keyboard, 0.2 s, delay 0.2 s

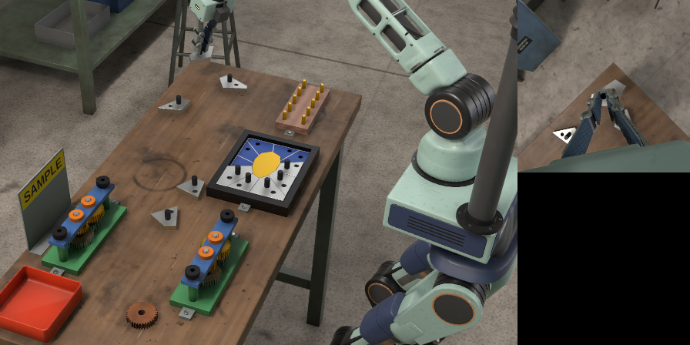R -115 1030 1844, -21 94 25, 76 0 65, 12. Base. Camera 1126, 2 62 79, 100 -3 0

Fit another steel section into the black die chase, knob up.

> d26 r8 s42 e2 x12
